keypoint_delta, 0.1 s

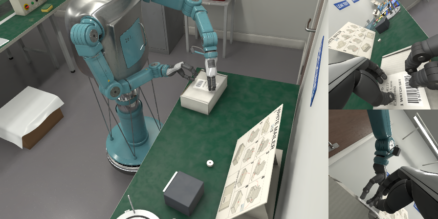R 49 969 1225, 78 42 -46, 36 -91 -21, 21, tips 15 29 124, 21 65 125, 4 65 125. L 128 992 1177, 0 100 2, -7 -2 100, 36, tips 15 -22 124, 21 -73 125, 4 -72 125. Base. Camera 1880, -7 69 72, 99 10 0

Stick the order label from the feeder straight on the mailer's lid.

R491500506498504500501496498t500500500i500500500m500500500 L501507500499499509499501500t500500500i500499501m500496501 B500500500
